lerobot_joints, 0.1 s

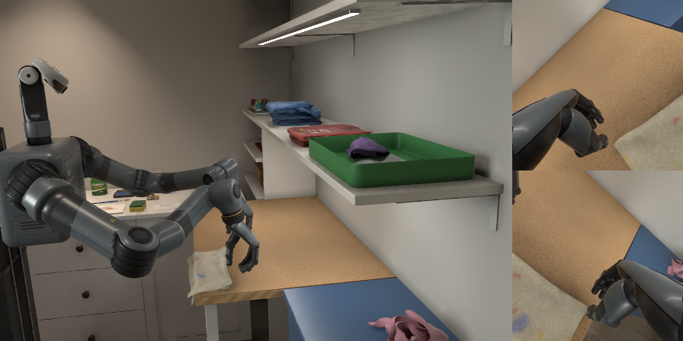R joints 51 40 -54 103 52 -91 63, 560 -74 902, -39 0 -92, 92 -1 -39, 21, tips 17 28 124, 25 65 124, 6 65 124, -14 66 121. L joints 40 44 -37 98 50 -91 39, 589 195 901, -39 4 -92, -92 7 39, 20, tips 17 -29 124, 25 -65 125, 6 -65 124, -14 -65 121. Torso joints 657. Base. Camera 420 -1340 1463, 16 96 -22, 98 -17 -4
{"right_j1.pos": 50.7, "right_j2.pos": 39.9, "right_j3.pos": -54.0, "right_j4.pos": 102.7, "right_j5.pos": 51.8, "right_j6.pos": -90.8, "right_j7.pos": 63.3, "right_grip.pos": 21, "right_thumb_x.pos": 17.1, "right_thumb_y.pos": 28.2, "right_thumb_z.pos": 123.8, "right_index_x.pos": 25.2, "right_index_y.pos": 65.0, "right_index_z.pos": 124.5, "right_middle_x.pos": 5.6, "right_middle_y.pos": 65.3, "right_middle_z.pos": 124.2, "right_ring_x.pos": -14.2, "right_ring_y.pos": 65.6, "right_ring_z.pos": 121.1, "left_j1.pos": 39.6, "left_j2.pos": 43.6, "left_j3.pos": -36.8, "left_j4.pos": 98.2, "left_j5.pos": 49.9, "left_j6.pos": -91.4, "left_j7.pos": 38.8, "left_grip.pos": 21, "left_thumb_x.pos": 17.1, "left_thumb_y.pos": -28.6, "left_thumb_z.pos": 123.5, "left_index_x.pos": 25.2, "left_index_y.pos": -65.2, "left_index_z.pos": 124.7, "left_middle_x.pos": 5.6, "left_middle_y.pos": -65.4, "left_middle_z.pos": 124.4, "left_ring_x.pos": -14.2, "left_ring_y.pos": -65.4, "left_ring_z.pos": 120.8, "t1.pos": 656.9, "forward.pos": 0.0, "left.pos": 0.0, "turn_left.pos": 0.0}

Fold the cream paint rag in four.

{"right_j1.pos": 50.1, "right_j2.pos": 41.1, "right_j3.pos": -53.6, "right_j4.pos": 105.0, "right_j5.pos": 50.5, "right_j6.pos": -90.2, "right_j7.pos": 63.6, "right_grip.pos": 21, "right_thumb_x.pos": 17.2, "right_thumb_y.pos": 27.9, "right_thumb_z.pos": 123.6, "right_index_x.pos": 25.2, "right_index_y.pos": 65.0, "right_index_z.pos": 124.5, "right_middle_x.pos": 5.6, "right_middle_y.pos": 65.2, "right_middle_z.pos": 124.3, "right_ring_x.pos": -14.7, "right_ring_y.pos": 65.7, "right_ring_z.pos": 121.1, "left_j1.pos": 38.5, "left_j2.pos": 44.6, "left_j3.pos": -36.2, "left_j4.pos": 100.8, "left_j5.pos": 48.8, "left_j6.pos": -90.2, "left_j7.pos": 38.6, "left_grip.pos": 21, "left_thumb_x.pos": 17.0, "left_thumb_y.pos": -28.5, "left_thumb_z.pos": 123.5, "left_index_x.pos": 24.9, "left_index_y.pos": -65.2, "left_index_z.pos": 124.9, "left_middle_x.pos": 5.6, "left_middle_y.pos": -65.0, "left_middle_z.pos": 124.2, "left_ring_x.pos": -13.7, "left_ring_y.pos": -65.2, "left_ring_z.pos": 121.4, "t1.pos": 656.9, "forward.pos": -0.2, "left.pos": 0.0, "turn_left.pos": 0.0}
